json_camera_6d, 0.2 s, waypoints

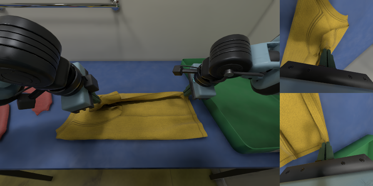R 195 -1 415, 0 37 93, 0 -93 37, 2. L -149 21 335, 4 35 93, -32 -88 35, 1. Base. Head 0 45. Camera 331, 0 -71 -71
{"right": {"position": [0.195, -0.001, 0.415], "rotation": [-1.000, -0.003, -0.001, 0.002, -0.930, 0.367], "gripper": 0.002}, "left": {"position": [-0.149, 0.021, 0.335], "rotation": [-0.947, 0.312, -0.075, -0.318, -0.882, 0.348], "gripper": 0.001}, "base": [0.000, 0.000, 0.000], "head": [-0.001, 0.785]}

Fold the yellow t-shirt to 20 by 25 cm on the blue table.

{"right": {"position": [0.195, 0.004, 0.415], "rotation": [-1.000, -0.003, -0.001, 0.002, -0.945, 0.326], "gripper": 0.000}, "left": {"position": [-0.149, 0.040, 0.337], "rotation": [-0.923, 0.372, -0.100, -0.385, -0.869, 0.312], "gripper": 0.000}, "base": [0.000, 0.000, 0.000], "head": [-0.003, 0.784]}
